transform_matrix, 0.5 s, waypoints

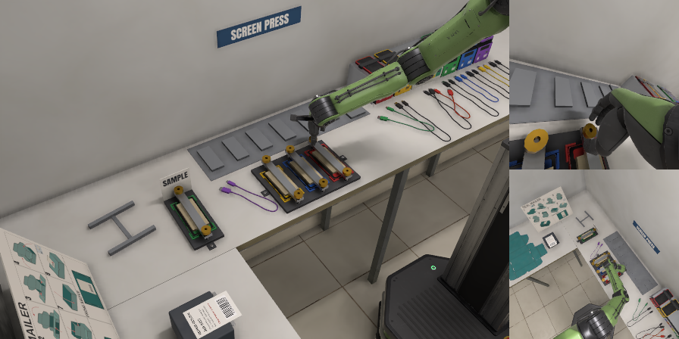R 313 -526 58, -2 -3 -100, -62 -79 3, 35, tips 15 22 124, 23 71 125, 6 72 126, -10 40 66. Base. Camera 1117 437 1128, -37 -61 -70, -85 52 -1
matrix: 0.788 -0.615 -0.016 0.313 -0.616 -0.788 -0.028 -0.526 0.005 0.032 -0.999 0.058; gripper: 0.035; thumb: 0.015 0.022 0.124; index: 0.023 0.071 0.125; middle: 0.006 0.072 0.126; ring: -0.010 0.040 0.066
base: 0.000 0.000 0.000

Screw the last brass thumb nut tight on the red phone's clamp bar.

matrix: 0.914 -0.406 -0.014 0.367 -0.406 -0.913 -0.024 -0.527 -0.003 0.028 -1.000 0.131; gripper: 0.034; thumb: 0.014 0.022 0.124
